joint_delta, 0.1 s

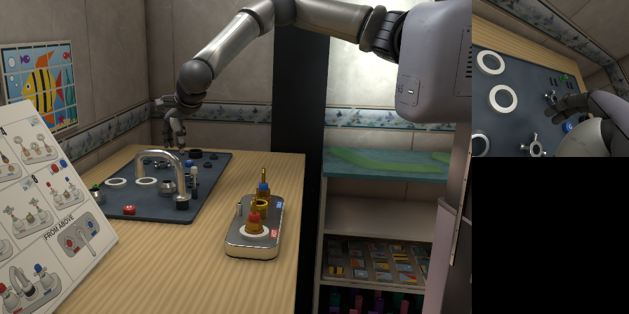R joints 111 33 42 87 76 73 -58, 567 -239 112, -1 0 -100, 41 -91 0, 62, tips 12 2 105, 20 76 105, 5 77 105, -8 34 55. Torso joints 826. Base. Camera 544 786 396, -12 -95 -29, -99 12 1

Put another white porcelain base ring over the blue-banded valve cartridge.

R388423524230559471403501t500501500i500500500m500500500r500500499 B500500500
